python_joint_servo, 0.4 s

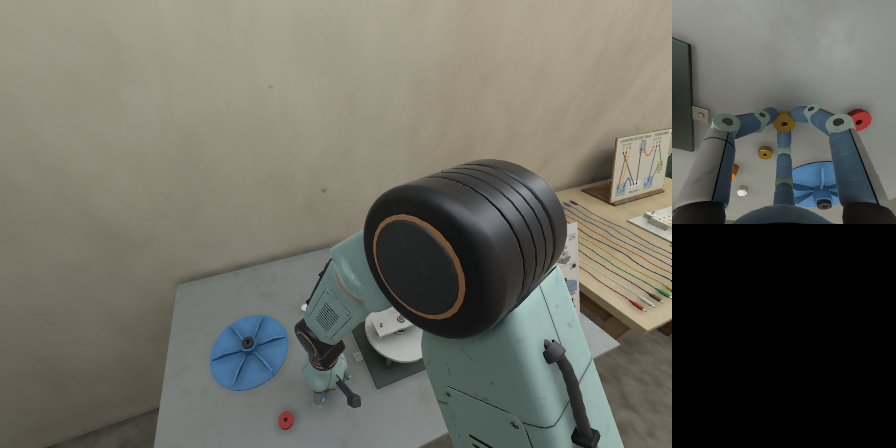R joints -30 26 127 -11 21 -54, 317 193 37, 0 0 -100, -8 100 0, 19, tips 0 -17 146, 16 9 146, -16 9 146. Torso joints 278. Base. Camera 59 200 721, 79 -9 -61, -12 -99 0
arm.servo_j([-0.518, 0.452, 2.208, -0.200, 0.369, -0.949])
arm.gripper.move(0.019)
arm.move_thumb(0.000, -0.017, 0.146)
arm.move_index(0.016, 0.009, 0.146)
arm.move_middle(-0.016, 0.009, 0.146)
torso.move(0.278)
base.move(0.000, 0.000, 0.000)

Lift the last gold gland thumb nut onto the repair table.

arm.servo_j([-0.513, 0.509, 2.209, -0.226, 0.306, -0.918])
arm.gripper.move(0.004)
arm.move_thumb(0.000, -0.007, 0.141)
arm.move_index(0.001, 0.001, 0.139)
arm.move_middle(-0.001, 0.002, 0.139)
